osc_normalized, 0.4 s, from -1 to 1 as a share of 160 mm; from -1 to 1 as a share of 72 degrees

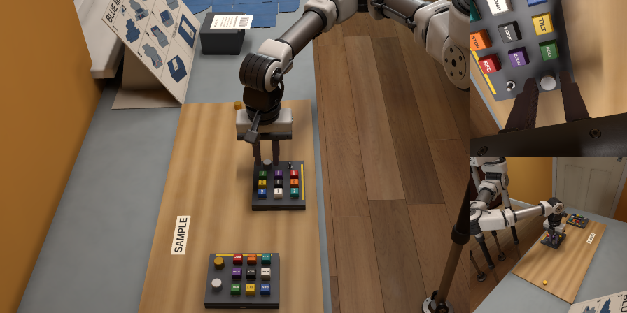R 624 -39 56, 0 0 -100, 100 -2 0, 26. Base. Camera 570 855 885, 10 -73 -67, -99 -5 -9

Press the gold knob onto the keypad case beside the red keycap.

[0.136, -0.417, 0.075, 0.000, 0.000, 0.000, 0.53, 0.000, 0.000, 0.000]
